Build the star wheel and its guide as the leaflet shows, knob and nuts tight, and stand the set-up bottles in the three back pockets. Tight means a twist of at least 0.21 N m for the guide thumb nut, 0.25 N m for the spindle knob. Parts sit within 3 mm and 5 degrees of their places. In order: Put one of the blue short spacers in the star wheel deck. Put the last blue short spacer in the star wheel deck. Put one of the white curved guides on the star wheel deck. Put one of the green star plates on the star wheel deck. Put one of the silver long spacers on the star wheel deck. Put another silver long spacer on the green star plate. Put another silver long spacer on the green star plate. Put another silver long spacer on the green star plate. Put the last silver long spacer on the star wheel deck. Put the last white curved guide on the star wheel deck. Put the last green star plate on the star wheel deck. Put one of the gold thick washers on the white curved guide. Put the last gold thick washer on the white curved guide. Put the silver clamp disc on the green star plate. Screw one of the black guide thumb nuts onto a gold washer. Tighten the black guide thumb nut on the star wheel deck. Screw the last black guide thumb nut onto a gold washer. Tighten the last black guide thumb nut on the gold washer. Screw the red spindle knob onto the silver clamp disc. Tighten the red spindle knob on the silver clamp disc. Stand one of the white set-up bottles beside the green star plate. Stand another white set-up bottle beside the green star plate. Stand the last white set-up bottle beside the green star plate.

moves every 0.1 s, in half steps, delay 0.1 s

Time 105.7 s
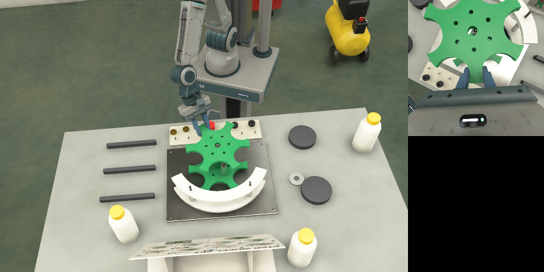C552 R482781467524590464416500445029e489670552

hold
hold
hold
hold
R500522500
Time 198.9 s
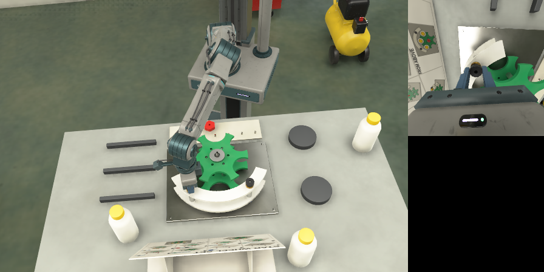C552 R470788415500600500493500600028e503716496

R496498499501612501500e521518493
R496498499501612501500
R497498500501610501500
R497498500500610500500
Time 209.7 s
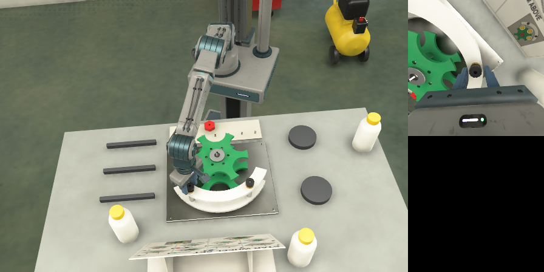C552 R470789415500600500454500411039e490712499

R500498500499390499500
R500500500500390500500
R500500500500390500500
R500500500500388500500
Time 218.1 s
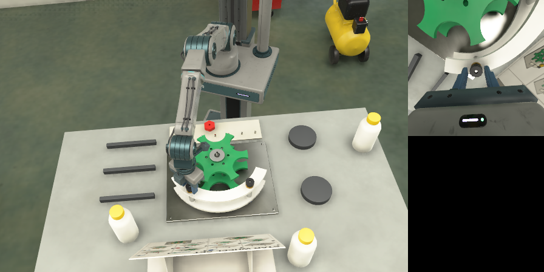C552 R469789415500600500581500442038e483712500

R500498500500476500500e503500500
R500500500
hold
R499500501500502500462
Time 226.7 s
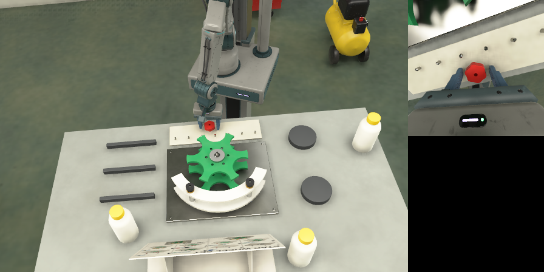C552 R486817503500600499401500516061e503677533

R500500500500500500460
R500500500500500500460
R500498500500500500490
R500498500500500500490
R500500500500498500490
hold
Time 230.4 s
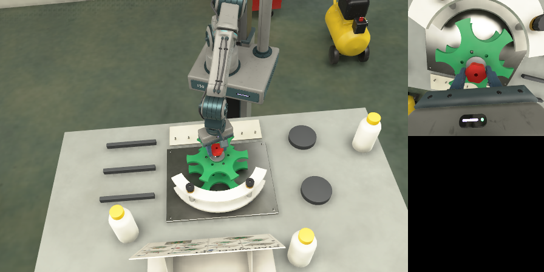C552 R494785448500600500408500462046e510684524

R500514500
R500510500
R499506501
hold
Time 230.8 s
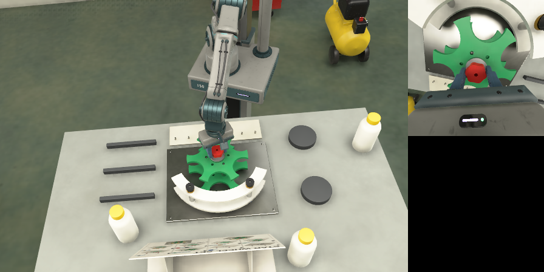C552 R494788449500600500408500462046e510684523

R499500499
hold
R499500499500508500500
R499500499500544500500
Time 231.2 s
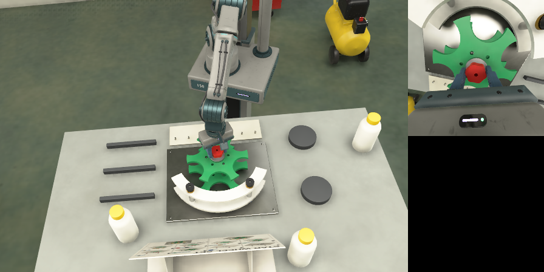C552 R494788449500600500407500463046e510684523

R499500499500586500500e528506497
R499500499500606500500
R499500499500610500500
R499500499500610500500
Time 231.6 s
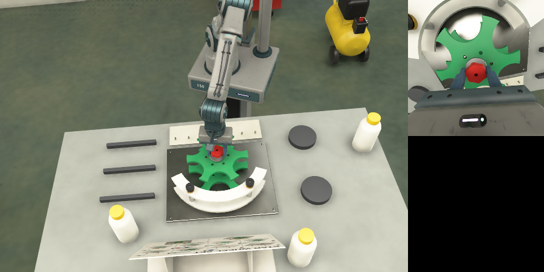C552 R494788449500600500403500522046e514685522

R499500499500610500500e537514494
R499500499500610500500
R499500499500610500500
R499500499500610500500
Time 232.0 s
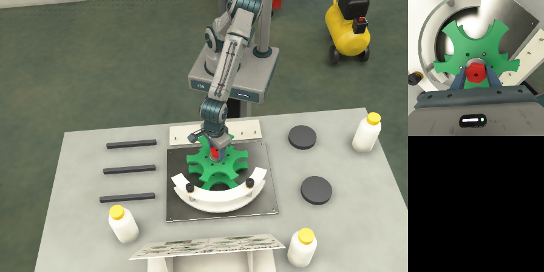C552 R493788449500600499458500591046e523688521

R499500499500610500500
R499500499500610500500e539522491
R500500500500610500500
R500500500500610500500
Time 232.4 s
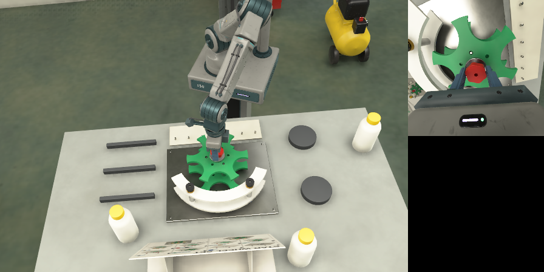C552 R493788449500600499537501593046e531692520

R499500499501610499500
R500500497501610499500e538530487
R500500497501610499500
R500500497500610500500
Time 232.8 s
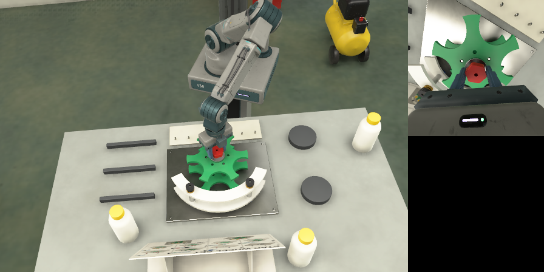C552 R494788449500600500588501547046e537696518

R500500497500610500500
R500500497500610500500
R500500497500602500515e530536487
R500500497500564500511
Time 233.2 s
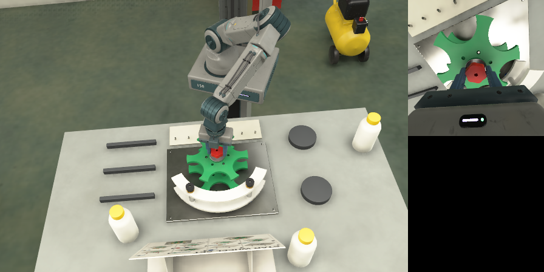C552 R494788449499600500595501469046e544702516

R500500497500524500500
hold
hold
hold
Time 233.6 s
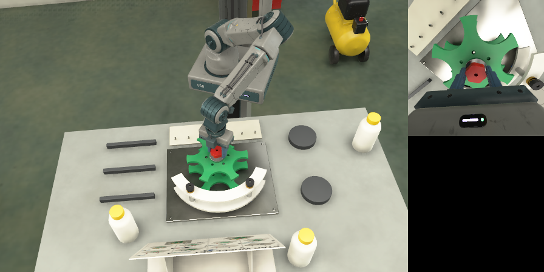C552 R494788449499600500587501451046e547706516

R499500499
hold
R500500500500492500500
R500500500500454500500
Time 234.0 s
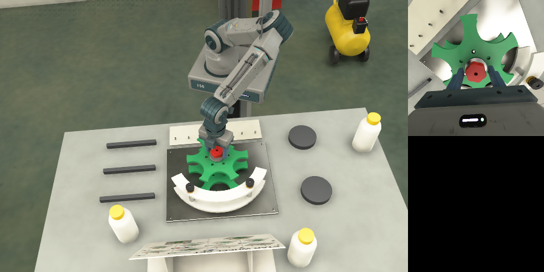C552 R494788449499600500587501452057e546706515

R499498499500414500500
R497498500499394499500
R499498501499390499500e469470509
R501498501500388500500
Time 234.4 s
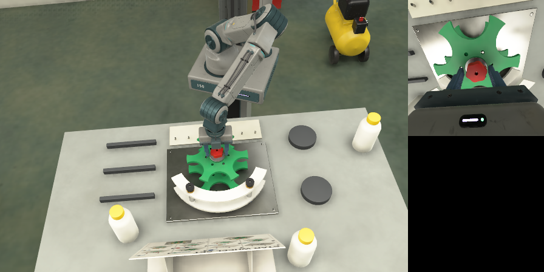C552 R493788449500600499598500522057e540699517

R500500500500388500500
R500500500500388500500
R497500500500390500500
R500500500500390500500
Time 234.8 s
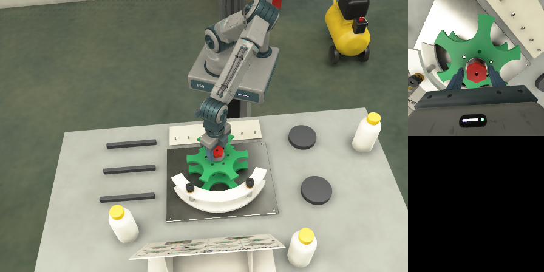C552 R494788449500600500558500581057e534694519

R500498500500390500500e468482508
R500498500500388500500
R501500501500388500500
R500500500500390500500
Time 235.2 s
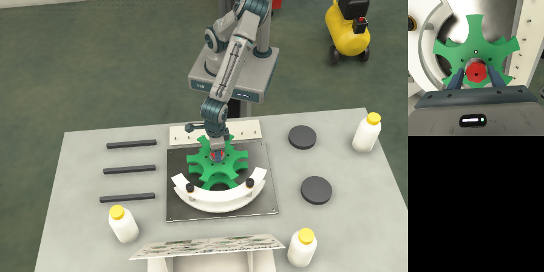C552 R494788449499600500470500595057e525689521

R499500501500390500500
R500500500500388500500e468488505
R500500500500388500500
R500500500500390500500
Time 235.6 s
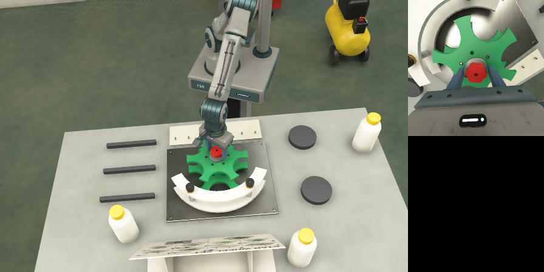C552 R494788449499600500414500551057e519687522

R499498501500390500500
R499500501501390499500e472494503
R500500500501390499500
R501500499500388500500
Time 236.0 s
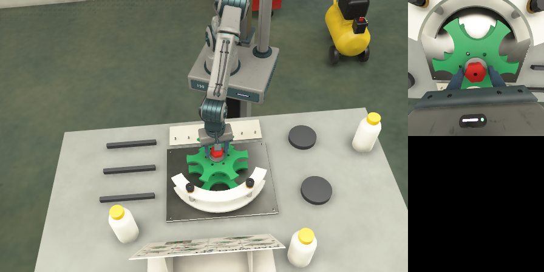C552 R494788449500600500407500463057e511685523

R500498500499388499500
R499500501499390499500
R500500500500390500500
R500500500500390500500e479498502
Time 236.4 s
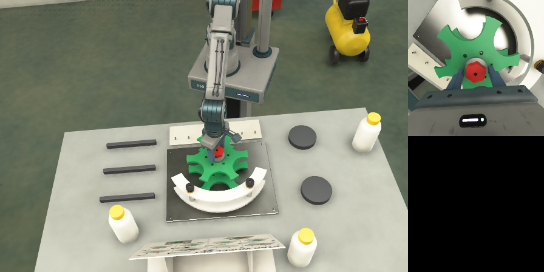C552 R493788449500600500455500411057e505684524

R500500500500388500500
R500500500500388500500
R499500499499390499500
R500500500499390499500
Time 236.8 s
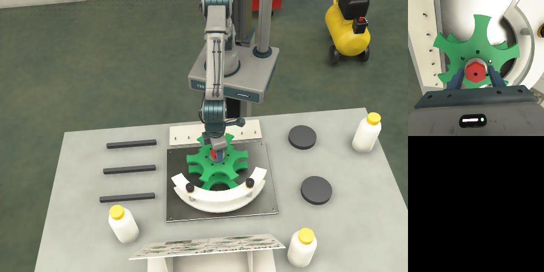C552 R494788449500600500545500411057e498683524

R500500500499390499500
R500498500500388500500
R499500501500396500500
R500500500500436500500e490500502
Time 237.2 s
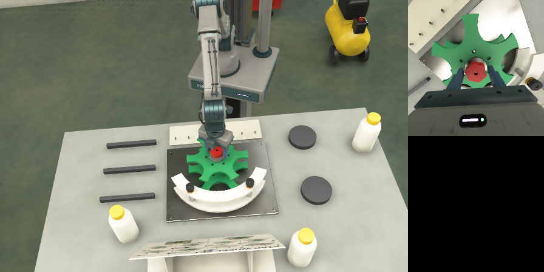C552 R493788449500600500595500470057e491684525

R500500500499476499500
hold
hold
R499500501500502500460
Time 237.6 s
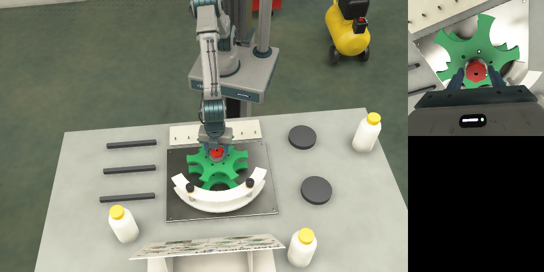C552 R493788449501600499598499481057e491684525

R501500501500502500460
R499500501501500501460
R499500501500500500490
R499500501500508500490
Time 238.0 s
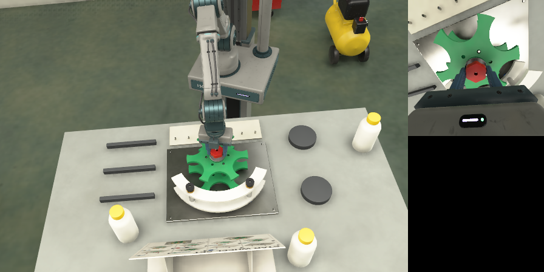C552 R494788449500600499598499481046e491684525

R499500501501546501490
R499500501500588500500
R500500500501608501500
R500500500501610501500
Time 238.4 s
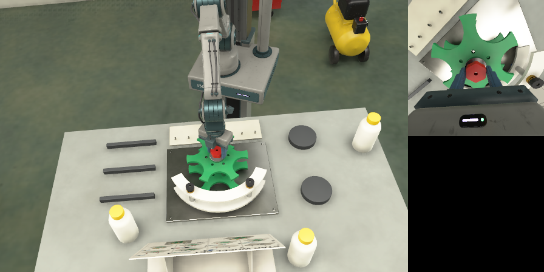C552 R494788449500600499581499441046e493683525

R500500500500610500500
R500500500500612500500e534500497
R500500500503612500500
R500500500501610499500
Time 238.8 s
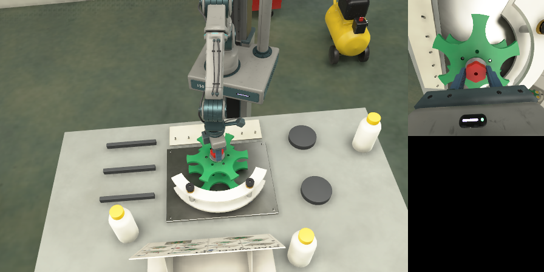C552 R493788449500600499501499400046e501683524

R500500500501610499500
R501500499501612499500
R500500497501612499500
R500500497501612499500e535508492
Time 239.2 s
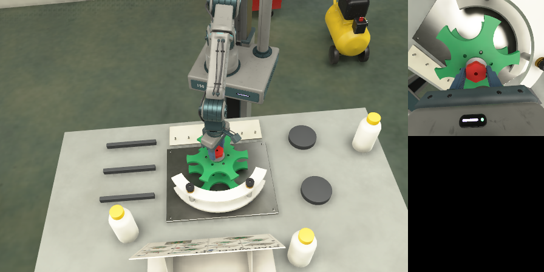C552 R493788449500600499428499431046e507684524

R500500497501612499500
R500500497501610499500
R500500497501610499500
R499500496501612499500
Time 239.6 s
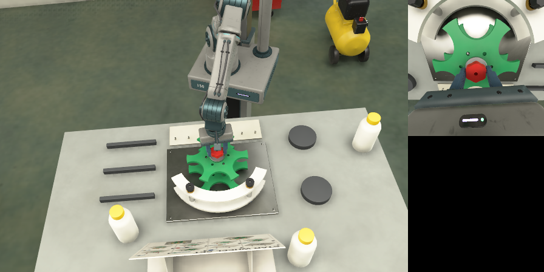C552 R494788449499600500400499506046e514685523

R499500496500612500500
R499500496500612500500e537512494
R497500497500612500500
R497500497499610501500
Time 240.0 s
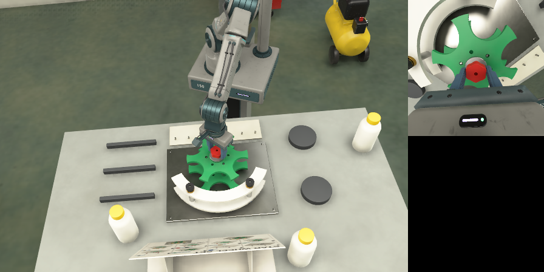C552 R494788449500600500429500571046e519687522

R497500497499610501500
R497500497500612500500e538520492
R497500497500612500500
R497500497501612501500
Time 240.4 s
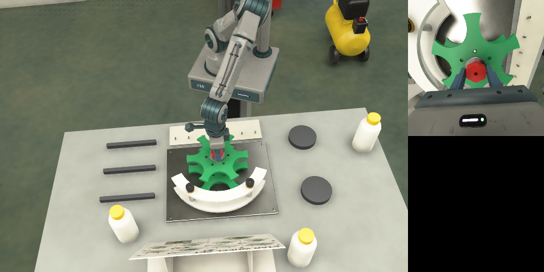C552 R494788449500600500514500599046e529691520

R496500499501612501500
R497500500500610500500e539526491
R497500500500610500500
R497500500501612501500
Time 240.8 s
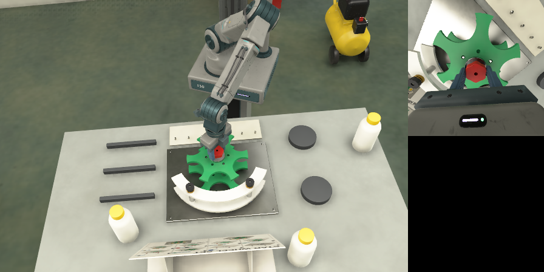C552 R494788449500600499582500557046e537696518

R497500500501612501500
R497500500501612499500
R499500501501612499500e534536488
R499500501501604499514
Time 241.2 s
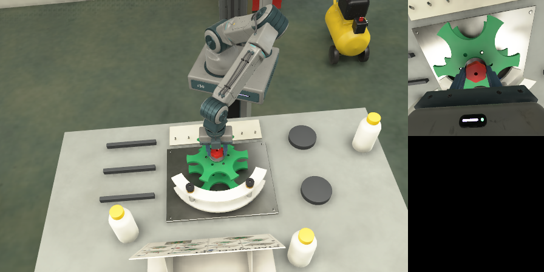C552 R494788449500600500599500488046e542701517

R500500500500566500510
hold
hold
R499500501501492499500
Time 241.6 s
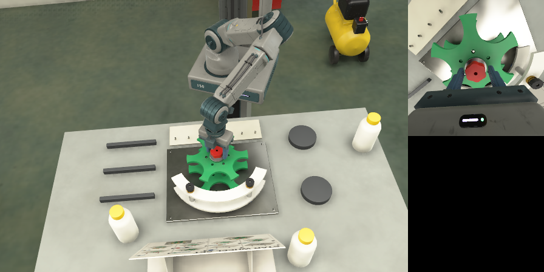C552 R494788449500600499587500451056e546706515

R499500501500454500500
R500500500500412500500
R500500500500392500500
R499500501500390500500e470472507
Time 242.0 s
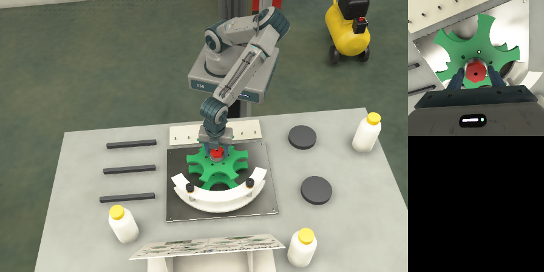C552 R494788449500600500600500502056e541701517

R500500500500390500500
R500498500500388500500
R500498500499388499500
R499498501499390499500
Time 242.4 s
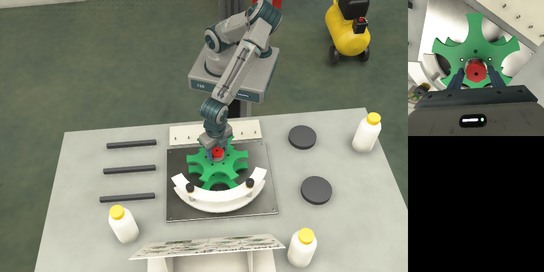C552 R494788449500600500566500575056e534695519

R500500500500390500500e468480508
R500500500500388500500
R500500500500388500500
R499498501500390500500
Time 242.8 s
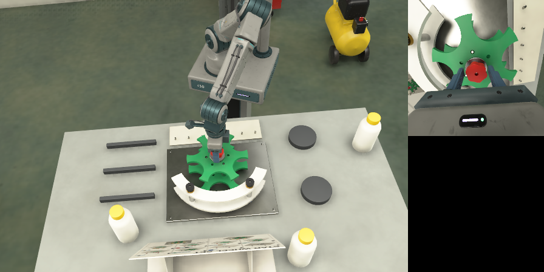C552 R494788449500600500490500599056e526690520

R499500501500390500500
R500500500500390500500e469486506
R500500500499388499500
R500500500499388499500
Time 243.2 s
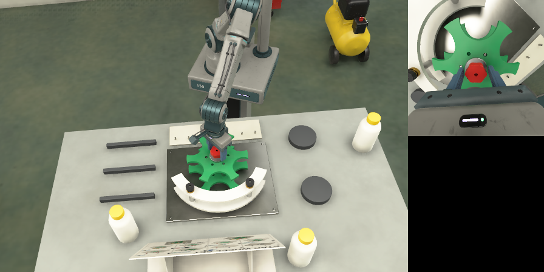C552 R494788449500600499420500560056e519687522

R499500501500390500500
R500500500500390500500e475492503
R500500500500390500500
R500500500500390500500
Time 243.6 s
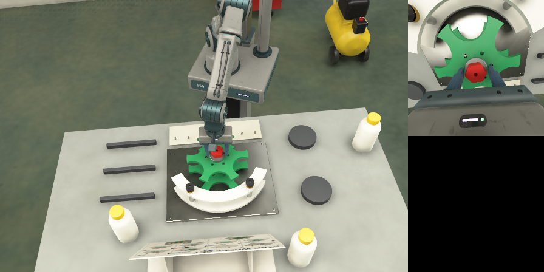C552 R494788449500600500402500482056e512685522

R497498500500388500500
R500498500500388500500
R500500500500390500500
R500500500499390499500
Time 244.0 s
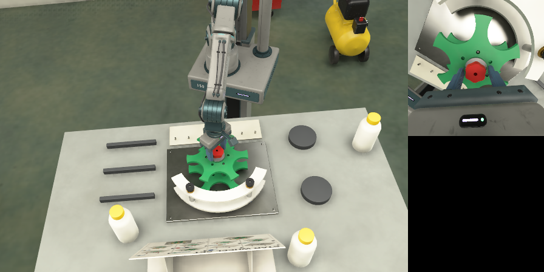C552 R494788449500600500446500416056e505684523

R500500500499388499500e476498505
R499500501500388500500
R500500500500390500500
R500500500500390500500
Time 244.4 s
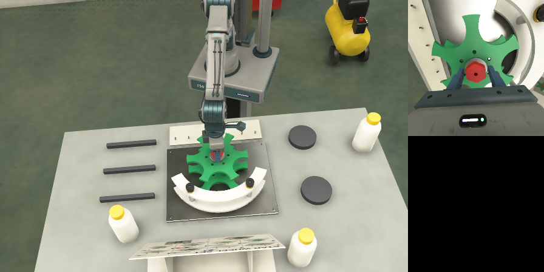C552 R494788449500600500516500401056e501684524

R500500500499390499500
R500500500499390499500
R500500500500388500500
R500500500500396500500e479500502
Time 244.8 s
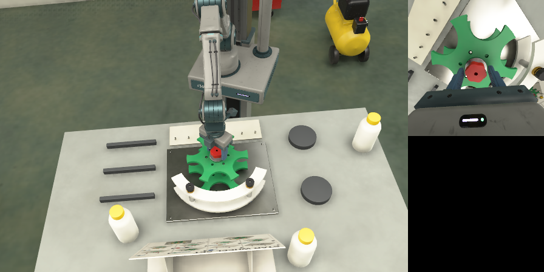C552 R493788449500600500583500444056e494684524

R500500500499436499500
R501500501499476499500
R499500501500496500500
hold
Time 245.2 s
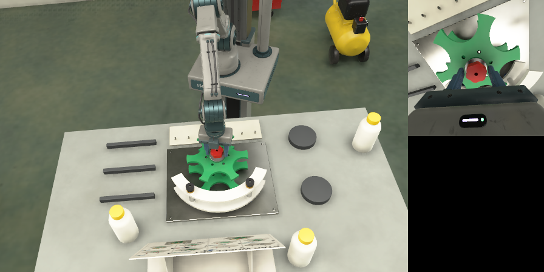C552 R494788449500600499598499481056e491684525

R500500500500502500460
R500500500500500500460
R499500501500500500460
R499500501500500500490
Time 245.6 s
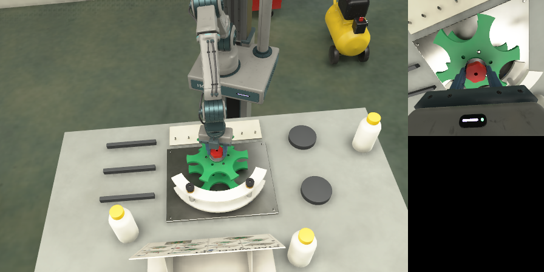C552 R494788449500600499598499481046e491684524

R499500501500508500490
R499500501500546500490
R500500500500588500500
R500500500501608501500
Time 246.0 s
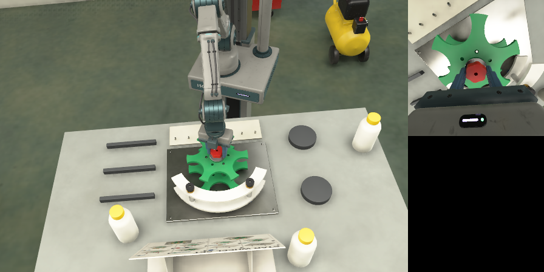C552 R494788449500600499587499450046e493683524

R500500500500612500500
R500500500500612500500
R500500500501610501500e534502497
R500500500500610500500
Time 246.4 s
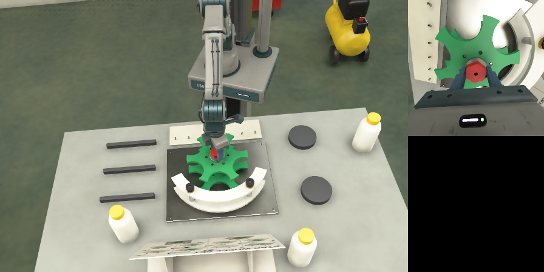C552 R494788449500600499532499405046e498683524

R500500500501612499500
R500500500501612499500
R499500499501610499500e534504494
R499500499501610499500
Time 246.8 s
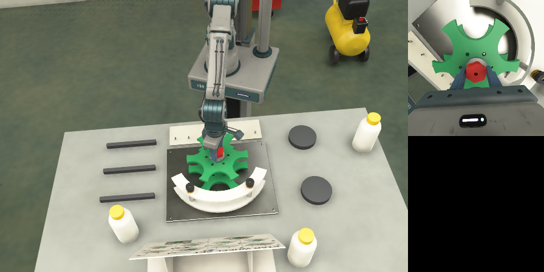C552 R494788449500600499443499418046e506684524

R499500499501612499500
R499500499501612499500
R499500499501612499500
R499500499501612499500
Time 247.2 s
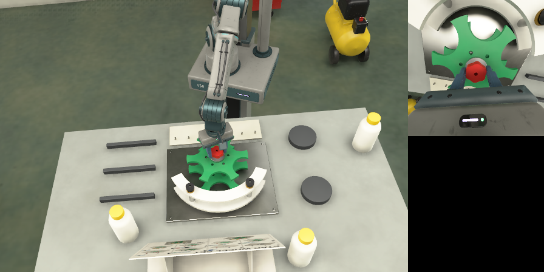C552 R494788449500600499403499476046e511684523

R499500499501612499500
R499500499501610499500e535514492
R499500499501610499500
R499500499501612499500
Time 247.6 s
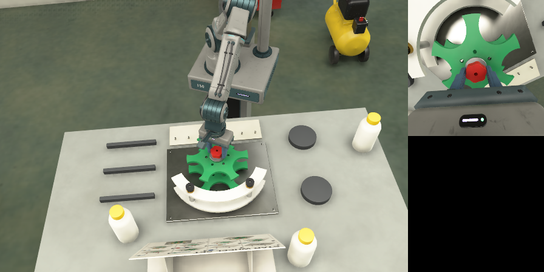C552 R494788449499600500422500563046e520687522

R499500499500612500500
R499500499500612500500
R499500499500612500500e538520492
R499500499500610500500
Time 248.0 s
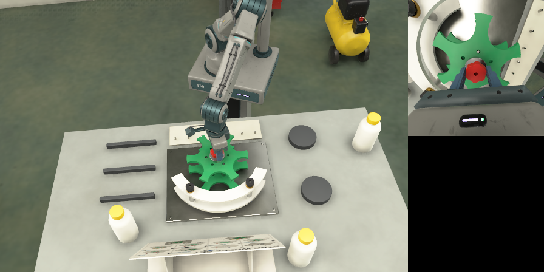C552 R494789449500600500494500600046e527690520

R499500499500610500500
R497500500500612500500
R497500500500612500500e541526490
R497500500500612500500
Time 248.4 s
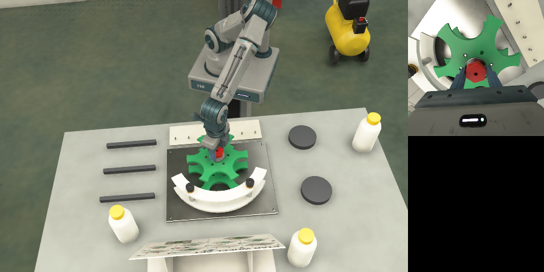C552 R494789449500600500569500573046e535695519

R497500500500612500500
R497500500500612500500
R499500501500610500500e535536490
R500500500500610500500
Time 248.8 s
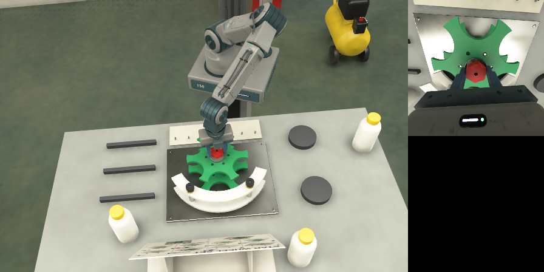C552 R494789449500600499600500509046e540699517

R500500500501604499515
R500500500501566499511
hold
R499500501500504500500
